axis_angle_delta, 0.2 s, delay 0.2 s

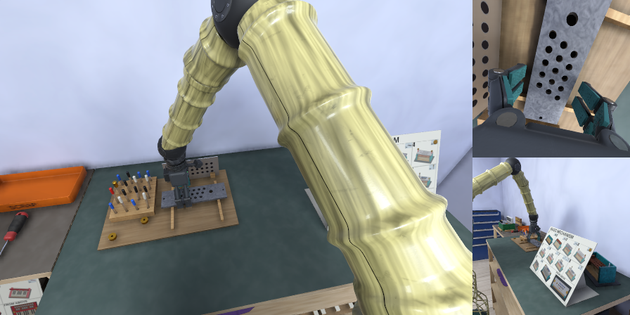R 700 137 37, 0 -1 -100, -99 -11 0, 93. Base. Head -5 41. Camera 135 -8 694, 75 -7 -65, -9 -100 0

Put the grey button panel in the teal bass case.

position: 0.0 0.0 0.0; gripper: 6.0
base: 0.0 0.0 0.0
